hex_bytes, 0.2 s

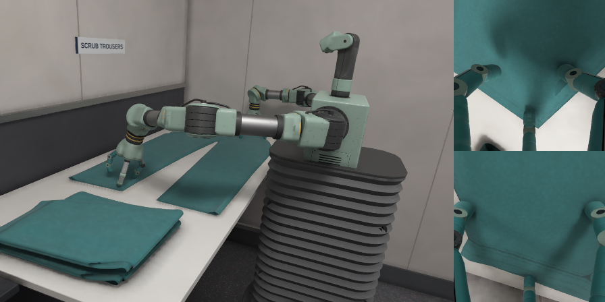R 181 484 1849, 0 100 0, -94 0 34, 142, tips 0 -82 147, 71 41 147, -71 41 146. L -336 474 1092, -32 94 12, 74 17 66, 80, tips 0 48 147, 41 -24 147, -42 -24 147. Base. Camera 1299, 3 31 95, 100 -8 0

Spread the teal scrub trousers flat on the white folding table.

80080080080080080039E8008728187697B88248917AC8248008008008008008006F780080080080080080080E8017FA800800800
